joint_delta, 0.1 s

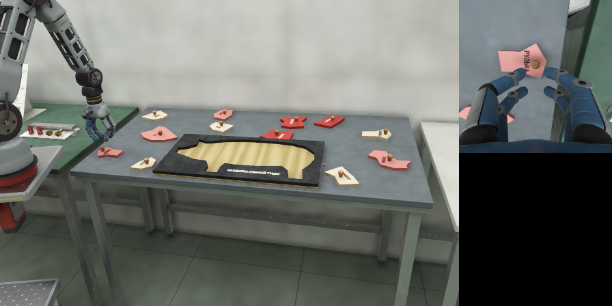R joints -58 28 132 -1 21 -105, 485 340 71, 1 0 -100, -96 29 -1, 29, tips 18 -22 147, 18 22 147, -18 22 147, -18 -22 147. Torso joints 443. Base. Camera 979 -1224 739, 1 89 -45, 100 -5 -6

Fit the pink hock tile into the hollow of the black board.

R500505499508494491501t500500499i500501499m500501499r500500500 B500500500
